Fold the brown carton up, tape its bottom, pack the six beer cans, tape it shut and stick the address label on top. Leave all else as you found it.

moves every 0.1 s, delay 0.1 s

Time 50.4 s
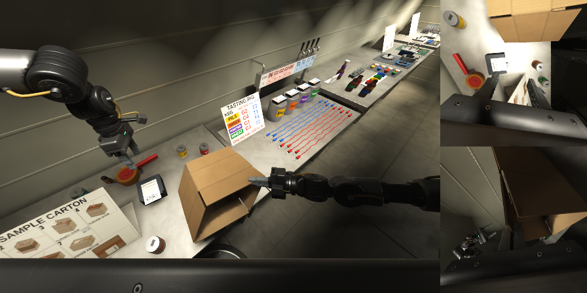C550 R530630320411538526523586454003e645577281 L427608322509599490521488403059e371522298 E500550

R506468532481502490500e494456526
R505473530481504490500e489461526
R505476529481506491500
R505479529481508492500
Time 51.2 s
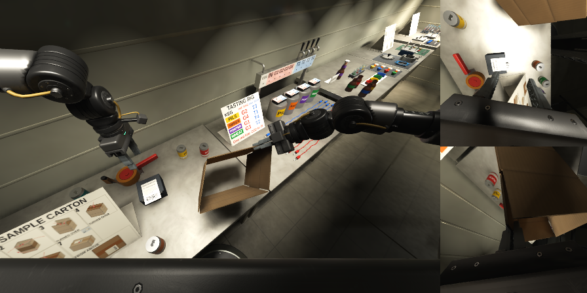C550 R535612345429569513522540411003e635550300 L427608322509599490521488403059e371522298 E500550

R504498518483524499500
R503502514484529501500e495496504
R502505511484532502500 L502499501500501500503
R501508507486533503500 L508498506501506500500
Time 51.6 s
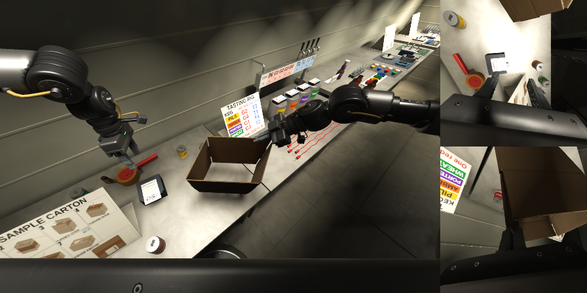C550 R536612352436573524482516403003e632548303 L427608323509599490520488403061e371522298 E500550

R500511504488532504500 L517497513502512500500
R499514503491529505500 L530500524503520500500
R499517502494526505500 L541504533504526501500
R499518500496522504500 L547506538505530501500e554494534
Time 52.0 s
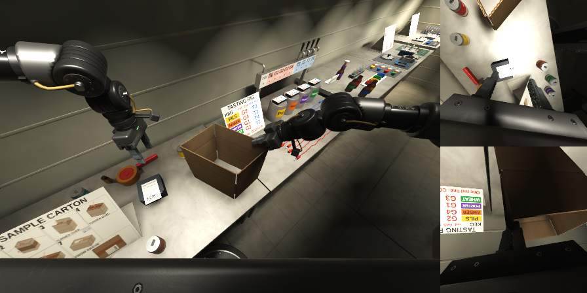C550 R536617353446574539445503417003e631551304 L437608330507599491498491400062e379521304 E500550

R498517499497518503500 L548504539505531501500e556494530
R497514498498511502500 L549501538505532501500e559494526
R497511497499505500500 L547500536505532501500e559496521
R498509497500503499500 L544503533505530501500e555498516
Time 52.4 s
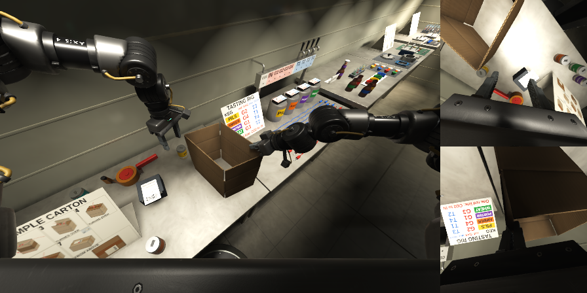C550 R535625353454574548427498432003e627557307 L460609348502600496448498415062e410518320 E500550

R499508497 L538508529504527501500
R499505499500500499500 L524519519503519501500
L510530509502509500500
L500536503501503500500
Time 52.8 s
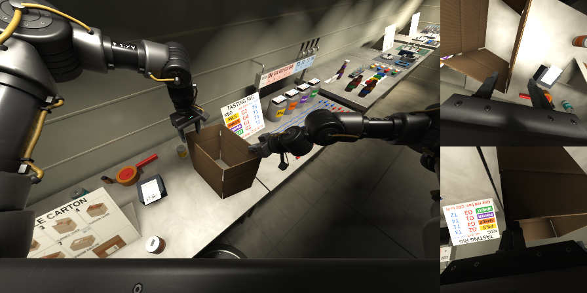C550 R534626353455574550426500433003e625558309 L471617357500600500426500433062e424523325 E500550

L498536501500501500472
L499529500
R501505500 L501521500500499500460
L500511501501499500460
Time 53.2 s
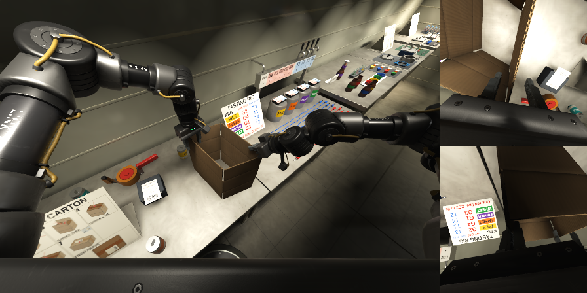C550 R534626353455574550426500433003e626558309 L471629357500600500426499433043e425530327 E500550

L499503501501500500464
hold
hold
hold
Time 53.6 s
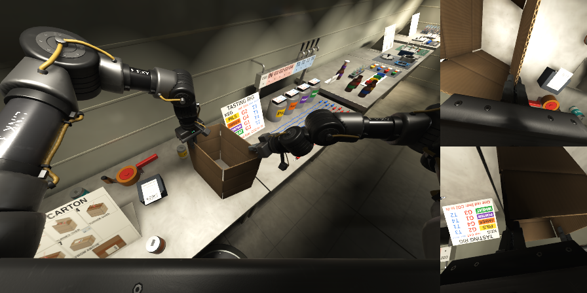C550 R534626353455574550426500433003e626558309 L471630357500600501426500433003e425532328 E500550

R501505501499500500500 L500500500500500499500
R501506507495501505500 L500500495504501495500
R501506514490501510500 L501501488509502489500
R498507520487502514500 L503502483512503485500e452504490
R494507522488503514500e499509500 L506502482511504485500e459506490
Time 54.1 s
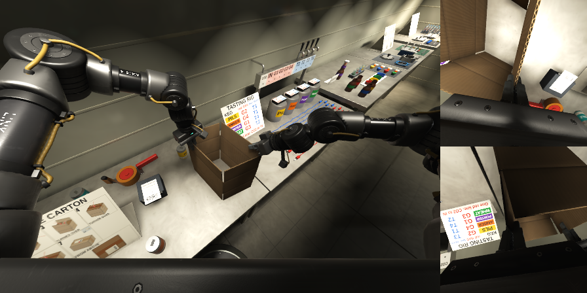C550 R534626356448573543426486434003e628560307 L471631354510599511426514435003e411533326 E500550

R490506515496503504500 L510501489502504494500
R488505507504503495527 L513500497494503504527
R492505503504501494500 L511499500
R497505501501500498500 L506500501498501501500
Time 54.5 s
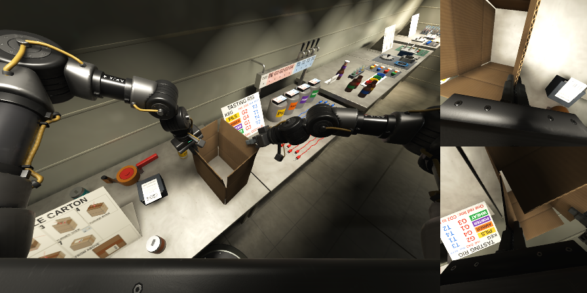C550 R531626361448573544423482439003e624559310 L475630349513598512423518438003e415532326 E500550

L500501501499500499500
L498500500
hold
R502498498 L500498499
